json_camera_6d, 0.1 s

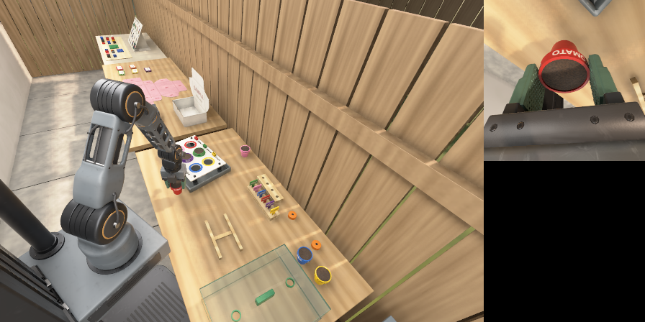R -292 102 1035, -6 74 67, 100 4 4, 56. Base. Camera 1691, 6 -74 -67
{"arm": {"position": [-0.292, 0.102, 1.035], "rotation": [-0.001, -0.675, 0.738, 0.998, 0.042, 0.040], "gripper": 0.056}, "base": [0.000, 0.000, 0.000]}

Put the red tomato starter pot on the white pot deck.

{"arm": {"position": [-0.322, 0.053, 1.066], "rotation": [0.094, -0.667, 0.739, 0.994, 0.107, -0.031], "gripper": 0.050}, "base": [0.000, 0.000, 0.000]}
